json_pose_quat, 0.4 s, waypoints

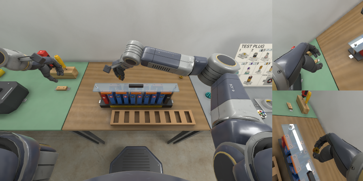R 510 91 199, 0 0 -100, 79 61 0, 20, tips 15 28 124, 23 62 125, 7 64 125, -10 43 56, -22 42 51. L 450 382 262, 0 0 -100, -100 0 0, 29, tips 14 -25 124, 24 -69 125, 6 -69 125, -10 -40 66, -21 -39 60. Base. Head 0 54. Camera 106 2 627, 58 0 -81, 0 -100 0
{"right": {"position": [0.510, 0.091, 0.199], "rotation": [0.003, 0.442, 0.897, 0.000], "gripper": 0.020, "thumb": [0.015, 0.028, 0.124], "index": [0.023, 0.062, 0.125], "middle": [0.007, 0.064, 0.125], "ring": [-0.010, 0.043, 0.056], "little": [-0.022, 0.042, 0.051]}, "left": {"position": [0.450, 0.382, 0.262], "rotation": [0.002, 0.707, -0.707, -0.001], "gripper": 0.029, "thumb": [0.014, -0.025, 0.124], "index": [0.024, -0.069, 0.125], "middle": [0.006, -0.069, 0.125], "ring": [-0.010, -0.040, 0.066], "little": [-0.021, -0.039, 0.060]}, "base": [0.000, 0.000, 0.000], "head": [-0.001, 0.949]}

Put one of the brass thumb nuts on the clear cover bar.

{"right": {"position": [0.475, 0.180, 0.224], "rotation": [0.004, 0.402, 0.916, 0.004], "gripper": 0.005, "thumb": [0.015, 0.037, 0.122], "index": [0.023, 0.059, 0.124], "middle": [0.006, 0.057, 0.123], "ring": [-0.011, 0.043, 0.055]}, "left": {"thumb": [0.015, -0.024, 0.124]}}
